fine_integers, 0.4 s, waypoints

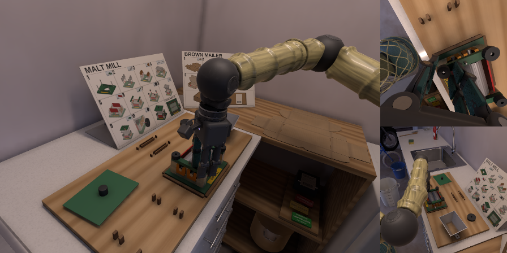R 666 -76 1014, 0 0 -100, 75 -67 0, 32. Base. Camera 519 312 1363, 40 -77 -50, -86 -50 9
66553,-7637,101383,28659,12830,-5,3153,0,0,0

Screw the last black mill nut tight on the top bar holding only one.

66556,-7698,101412,31407,490,-23,0,9,3,3
